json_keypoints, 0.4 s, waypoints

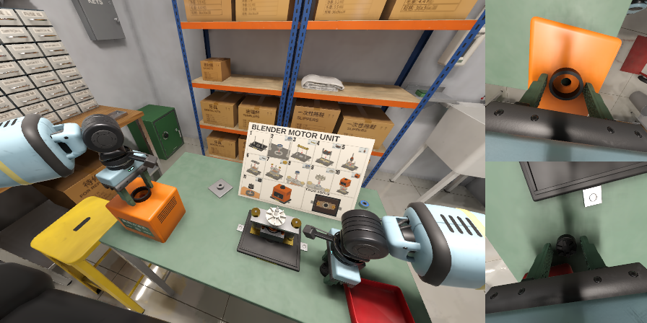R 387 -187 818, 0 0 -100, 100 -10 0, 48. L 437 389 952, 0 0 -100, -99 12 0, 62. Base. Head 12 40. Camera 187 17 1345, 75 15 -64, 20 -98 0
{"right": {"points": [387.2, -187.1, 938.4, 353.0, -184.1, 818.5, 420.6, -190.7, 818.3]}, "left": {"points": [437.6, 388.5, 1071.9, 396.5, 393.5, 952.1, 477.8, 383.7, 951.8]}, "base": [0.0, 0.0, 0.000], "head": [0.201, 0.697]}

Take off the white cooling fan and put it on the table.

{"right": {"points": [387.5, -186.9, 938.7, 353.4, -184.0, 818.8, 421.0, -190.6, 818.6]}, "left": {"points": [438.8, 373.8, 1107.9, 391.7, 379.3, 988.4, 483.6, 368.2, 987.5]}, "base": [-0.2, -0.2, 0.000]}
